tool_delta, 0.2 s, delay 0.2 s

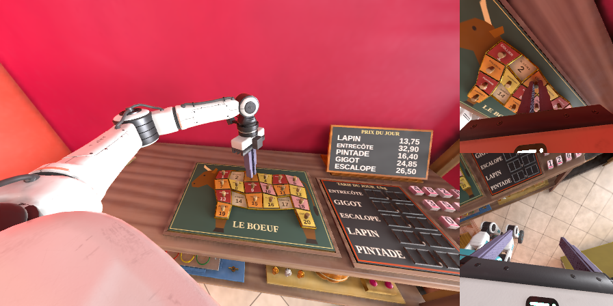R 465 198 -96, 0 100 0, 81 0 -59, 128. L 82 426 423, 13 98 -12, 66 0 75, 11. Base. Head 36 38. Camera 467, 0 62 79, 100 0 0

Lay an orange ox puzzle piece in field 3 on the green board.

L500500500500500500517 B500500500 E499500
